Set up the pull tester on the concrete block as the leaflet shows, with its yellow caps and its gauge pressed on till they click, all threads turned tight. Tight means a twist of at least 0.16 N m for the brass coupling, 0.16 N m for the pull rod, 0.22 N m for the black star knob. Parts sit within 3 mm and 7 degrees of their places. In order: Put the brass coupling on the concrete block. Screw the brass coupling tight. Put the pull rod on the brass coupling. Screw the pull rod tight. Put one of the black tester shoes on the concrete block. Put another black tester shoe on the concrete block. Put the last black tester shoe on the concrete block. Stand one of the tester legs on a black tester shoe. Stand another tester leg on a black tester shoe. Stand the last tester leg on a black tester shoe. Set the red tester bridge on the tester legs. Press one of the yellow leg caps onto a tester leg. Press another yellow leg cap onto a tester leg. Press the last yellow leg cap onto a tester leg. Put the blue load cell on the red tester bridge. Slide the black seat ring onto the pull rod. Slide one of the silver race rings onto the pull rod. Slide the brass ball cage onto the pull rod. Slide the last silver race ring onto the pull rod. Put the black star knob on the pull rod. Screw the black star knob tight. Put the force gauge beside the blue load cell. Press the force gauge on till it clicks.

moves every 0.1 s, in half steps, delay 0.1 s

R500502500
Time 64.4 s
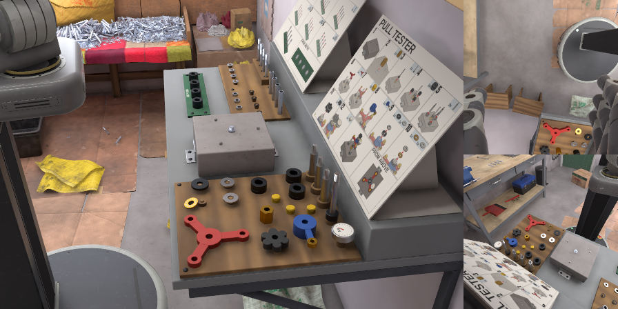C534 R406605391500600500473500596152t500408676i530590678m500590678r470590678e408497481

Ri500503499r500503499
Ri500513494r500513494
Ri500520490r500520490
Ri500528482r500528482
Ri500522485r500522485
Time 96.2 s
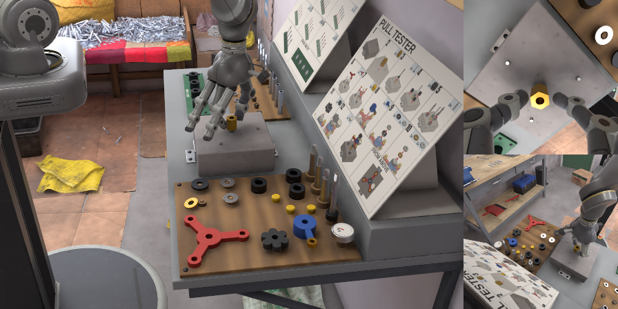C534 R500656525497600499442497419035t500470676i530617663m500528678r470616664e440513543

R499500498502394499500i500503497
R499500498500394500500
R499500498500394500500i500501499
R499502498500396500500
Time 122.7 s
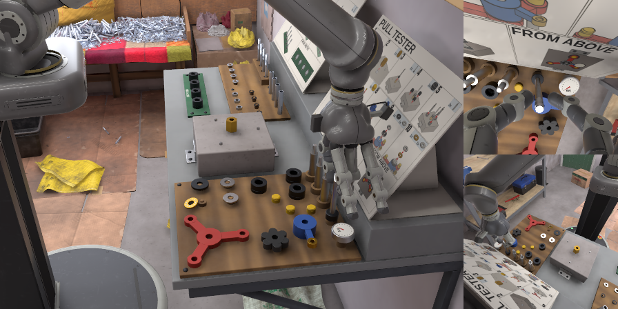C534 R555654454501600495526495404020t500477676i530625657m500520678r470625657e475543498

Rt500505500m500494500
Rt500505500m500495500
Rt500505500m500494500
Rt500503499m500495498
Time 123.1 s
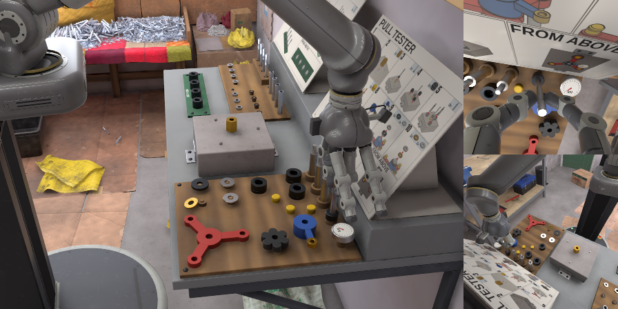C534 R554655454501600495526495404009t500482676i530625657m500514679r470625657e475543498

Rt500507497i500495505m500489495r500497503
R501502497t500511495i500493506m500483492r500493506
Rt500511495i500493506m500482492r500491508
Rt500512495i500492506m500481492r500492507
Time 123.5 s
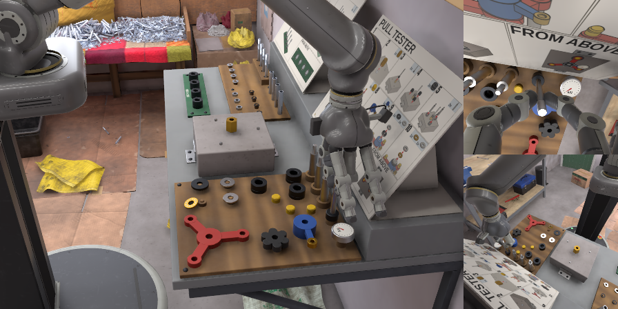C534 R555655454501600495526495404006t500484676i530620661m500513678r470621661e475543498

R497498499500498500500i500492506r500492506
R497480499i500492506r500492506
R492460502500492500500i500492505r500494504
R467452518500468500500i500492505r500495503
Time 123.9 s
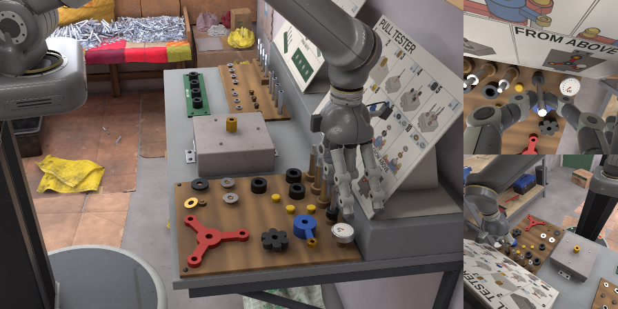C534 R554652454501600495528494404006t500484676i530611668m500513678r470611668e474542498

R439452539500440500500
R420456550500422500500i500493504r500496502
R415464554501416502500i500494503r500495503
R414468557501412502500r500494503
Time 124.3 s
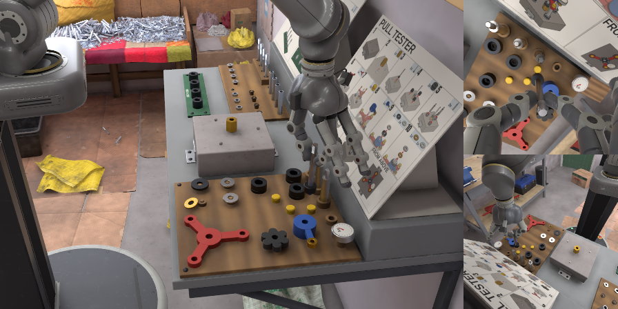C534 R541642463504600495570494429006t500484676i530603673m500513678r470606671e463525500

R416468561501412502500i500496502r500495503
R421466565501412502500i500496502r500496502
R428468571501410502500r500496502
R434468574502408504500
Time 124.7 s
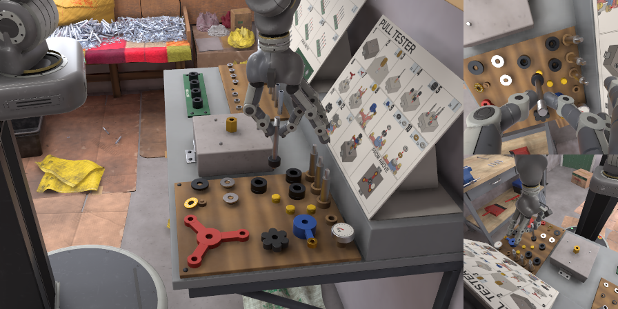C534 R521634480507600499600493499006t500484676i530597676m500513678r470599675e440505501

R441466580500408504500
R448466585499410503500
R455468591501412502500
R463468593502412504500
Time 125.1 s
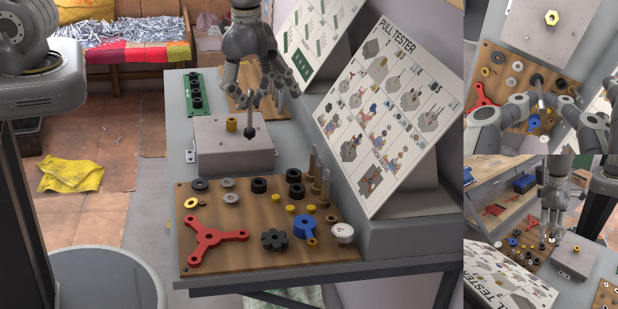C534 R509626500506600502576494565006t500484676i530596676m500513678r470598675e426498503

R466468594502414504500
R468470594501416502500
R470476586501422502500
R480496559501446502500
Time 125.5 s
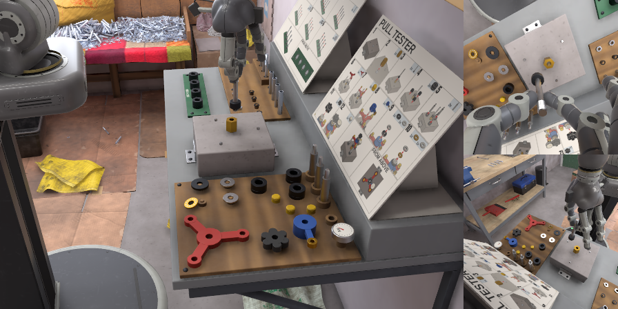C534 R502620519503600504528495596006t500484676i530596676m500513678r470598675e419496506

R490518529503472501500
R497518508503490501500
R498508501
hold
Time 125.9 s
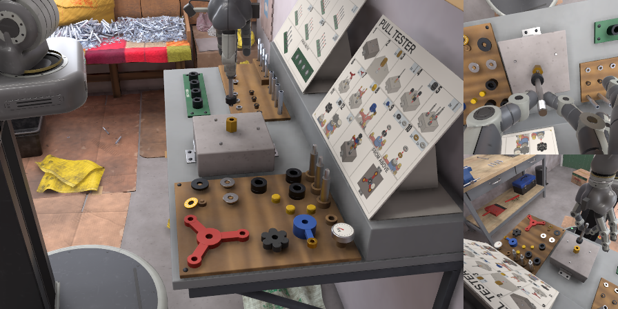C534 R501622525501600505508495600006t500484676i530596676m500513678r470598675e419496507

R498500496
R500502496
R500518496504500503500
R502534495504500505500
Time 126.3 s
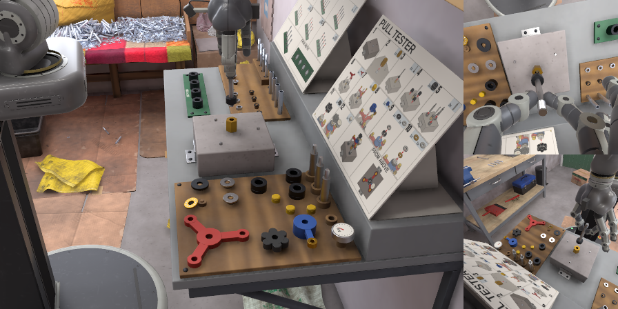C534 R500624525500600506508494599006t500484676i530596676m500513678r470598675e421497507

R503538492504500505500
R501534493505500502500
R498526496503500501500
R498518496
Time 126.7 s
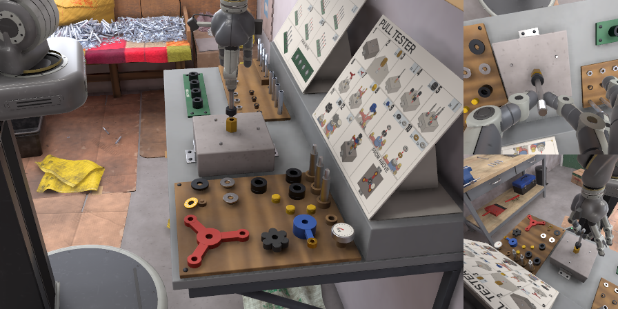C534 R501631525498600509509491599006t500484676i530596676m500513678r470598675e426499505

R499510498
hold
hold
R498502496500526500500
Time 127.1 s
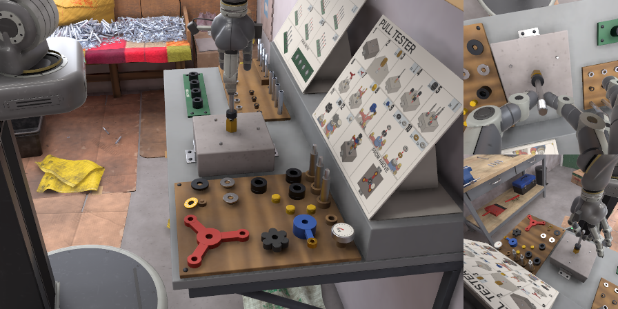C534 R501632525498600509509491599005t500484676i530596676m500513678r470598675e428499505

R498502496500554500500
R497502495502572499500
R497502495502584499500
R496502495500588500500
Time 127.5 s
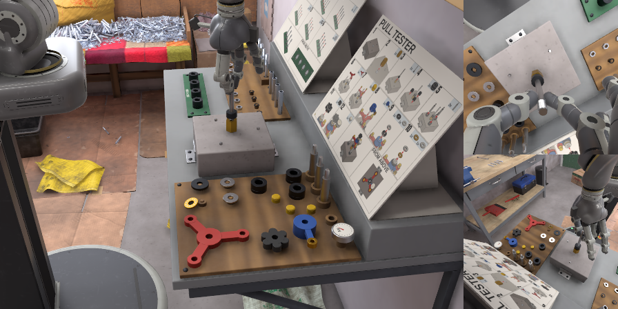C534 R501633525502600510550491586006t500484676i530596676m500513678r470598675e426498507

R496502497500588500500
R496502497500586500500
R496502495500584500500
R498504496500584500500
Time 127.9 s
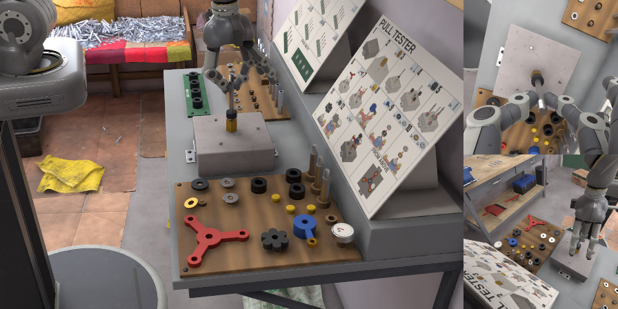C534 R501633524507600506593491535006t500484676i530596676m500513678r470598675e423497510

R496504497500584500500
R496502497500582500500
R496502497500584500500
R498504496500584500500
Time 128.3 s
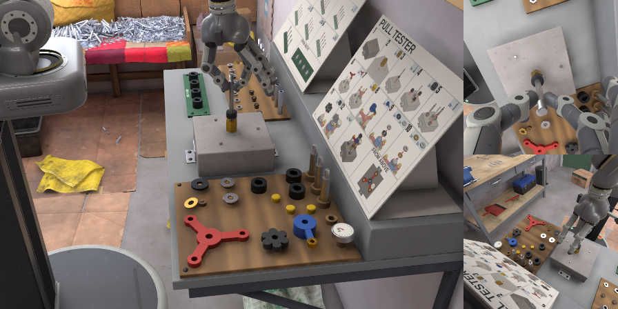C534 R500633524509600500595491471005t500484676i530596676m500513678r470598675e421497514

R498502496500584500500
R496502497500588500500
R496504497500590500500
R498502496500590500500
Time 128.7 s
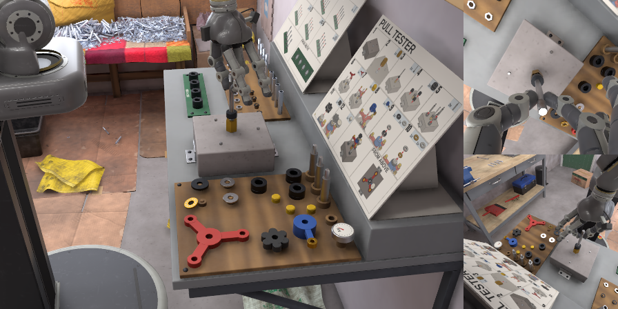C534 R500633525508600495556491417005t500484676i530596676m500513678r470598675e421497518

R499502498500596500500
R499504498500600500500
R499504498500604500500
R499502498500608500500
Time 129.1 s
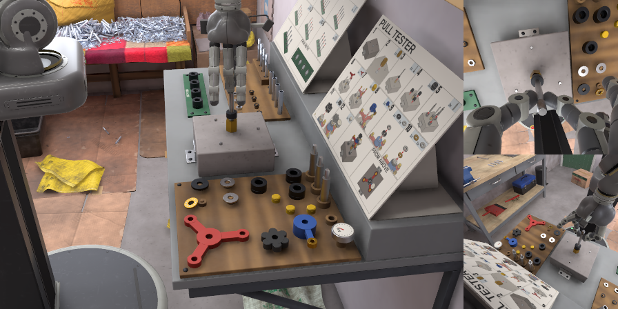C534 R500633525501600491473491404005t500484676i530596676m500512678r470598675e424499526

R499502498500608500500
R499504498500608500500
R498504496500608500500
R500502496500606500500
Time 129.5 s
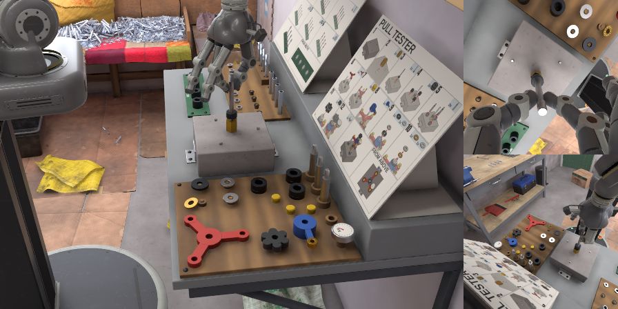C534 R500633525494600493415491447005t500484676i530596676m500512678r470598675e426501530

R500502496500590500500
R498504496500566500500
R498502496500536500500
R498502496500512500500
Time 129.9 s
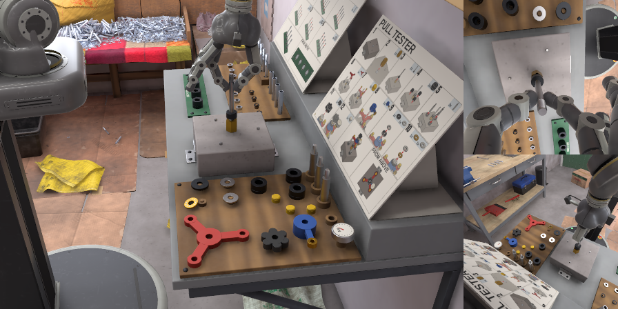C534 R501633525491600497401491507005t500484676i530596676m500513678r470598675e428504535

hold
hold
R498504496t500507498i500499500m500490496r500499500
R498504496500494500500t500501500i500499500m500499500r500499500
R498502496500472500500t500499500i500501500m500501500r500501500
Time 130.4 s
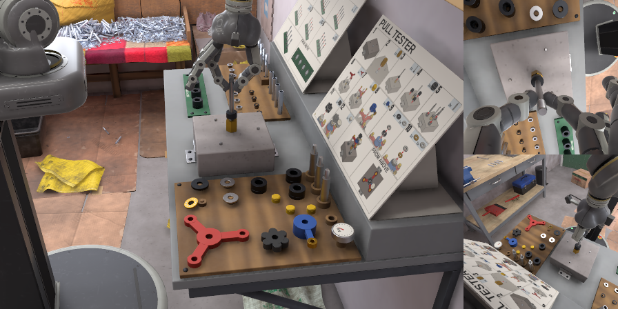C534 R501633525491600497401491508006t500484676i530596676m500513678r470597676e429504535

R496502497501448502500t500497500i500501500m500502500r500501500
R496502497503422501500t500496500m500503500
R498502496502402499500t500494499i500506497m500507499r500506497
R498500496500394500500t500495499i500515491m500505499r500515491
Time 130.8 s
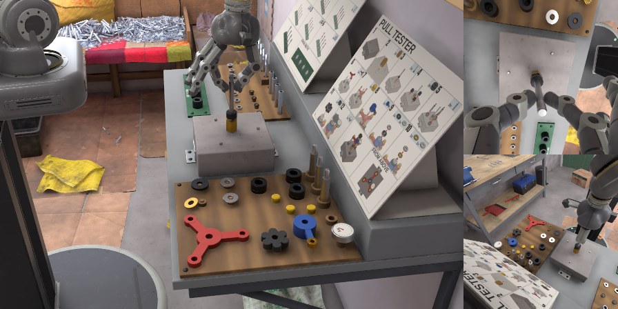C534 R500633525493600494409491460012t500480676i530597676m500516679r470598675e427502531

R496498497500394500500t500498500i500521487r500520487
R497498499500394500500i500520486m500501500r500517488
R498498496502396499500t500501500i500514490r500512491
R498500496502398499500i500508493r500508493
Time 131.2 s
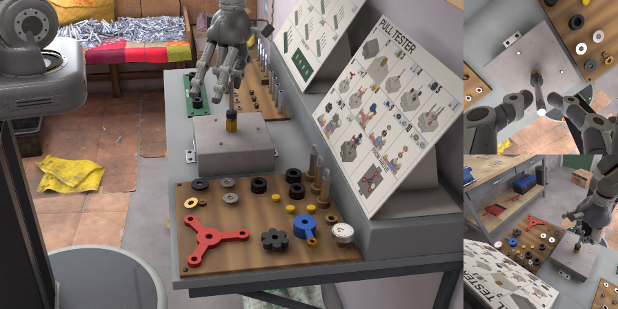C534 R500633525499600490459491409020t500477676i530616664m500520678r470616664e425500527

R498500496500398500500
R498500496500402500500i500503497r500502498
R498502496502408499500
R497502495502410499500r500503497
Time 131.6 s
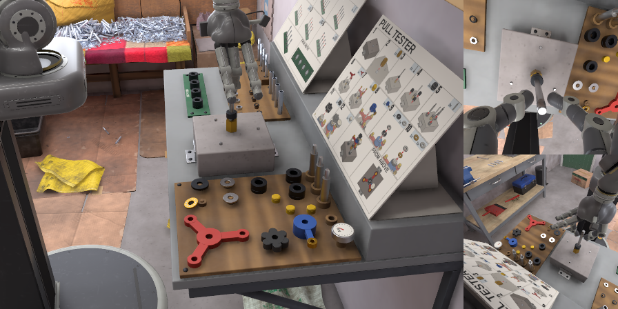C534 R500632525506600492536491407019t500477676i530621660m500520678r470620661e422498521

R498500496500414500500r500505496
R498500496500416500500i500504496
R498502496500416500500
R498502496500416500500
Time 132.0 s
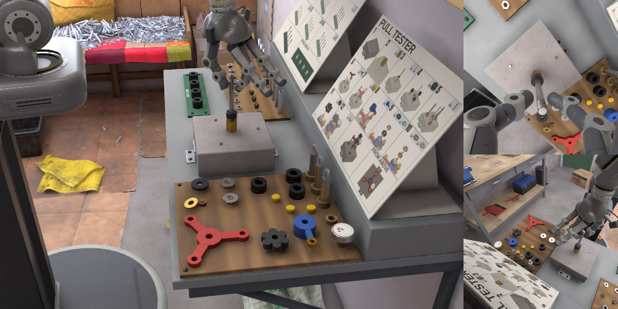C534 R500632525509600498587491451019t500477676i530622659m500520678r470622659e421497516

R498502496501416502500i500503497
R500500496501416502500
R500500496502416499500i500503497
R498502496502414499500
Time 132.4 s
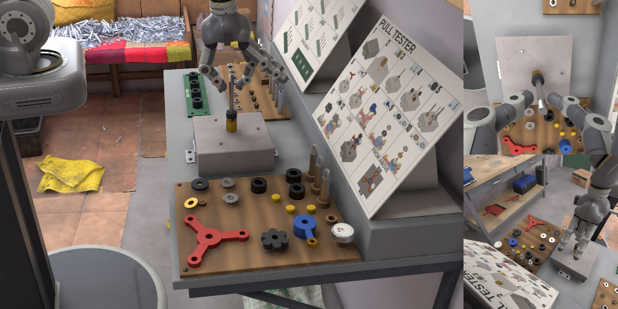C534 R500632525508600504599491515019t500477676i530621660m500520678r470624658e422497512

R498502496500414500500
R500502496500414500500
R501502497501412502500i500503497
R501502497500408500500
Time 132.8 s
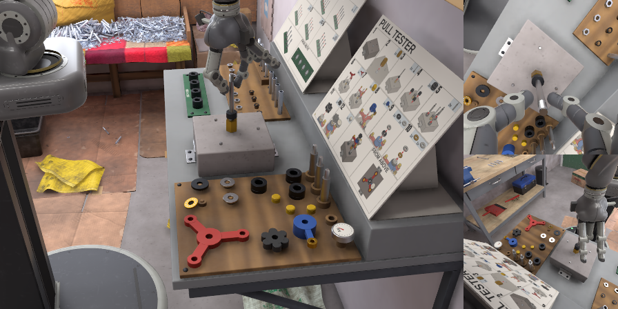C534 R500632525503600509561491579019t500477676i530621660m500520678r470624658e425498508

R501502497500404500500
R498500496500404500500i500503497
R499500498500402500500
R499502498500400500500i500503497
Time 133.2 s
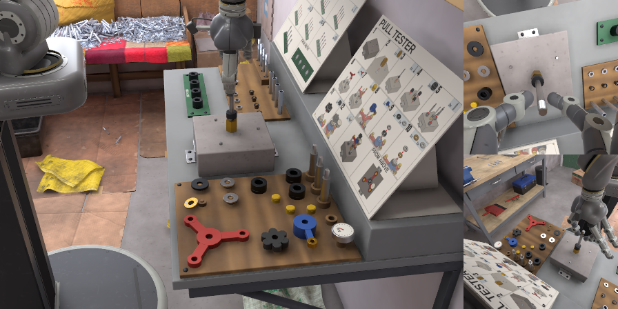C534 R500632525497600509501491600019t500477676i530620661m500520678r470624658e428499506

R499502498500398500500i500503497
R499502498500396500500i500503497
R499502498500394500500i500503497
R499500498500398500500i500503497
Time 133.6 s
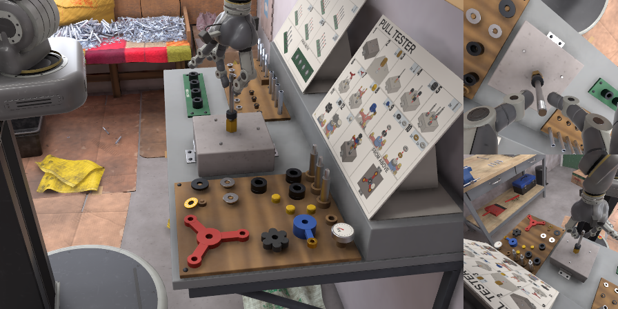C534 R500632525491600503422491562019t500477676i530617663m500520678r470624658e432501502

R499500498500416500500
R499502498500438500500t500504500i500509493m500496500r500501499
R499502498500468500500t500505500
Rm500495500
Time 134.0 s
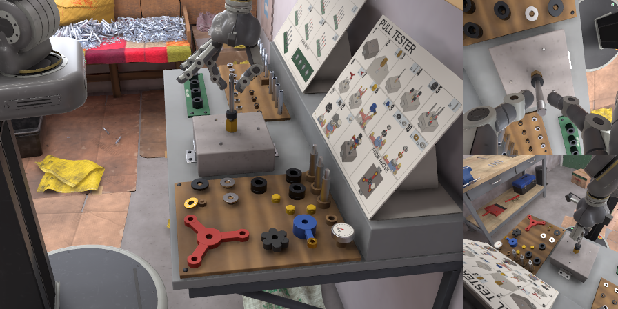C534 R501632525491600498401491511018t500478676i530616664m500519678r470624658e433502501

Rt500505500m500495500
Rt500505500m500495500
Rt500499500m500495500
Rt500503499i500501499m500496498
